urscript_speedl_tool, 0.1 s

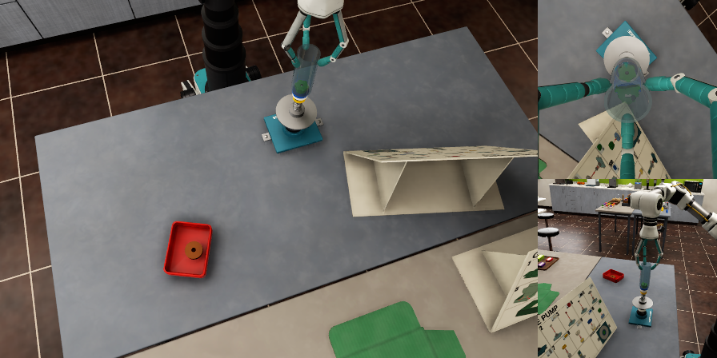R 111 652 545, 0 100 0, 81 0 58, 45, tips 0 -28 199, 25 15 199, -24 14 199. Base. Camera 1791, 4 93 37, 100 -4 0

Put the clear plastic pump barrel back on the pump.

speedl(in_tool([0.001, 0.000, 0.018, 0.00, 0.00, 0.00]), a=5)
rq_move(212)
set_thumb([0.000, 0.000, 0.000])
set_index([0.000, 0.000, 0.000])
set_middle([0.000, 0.000, 0.000])
set_base([0.000, 0.000, 0.00])
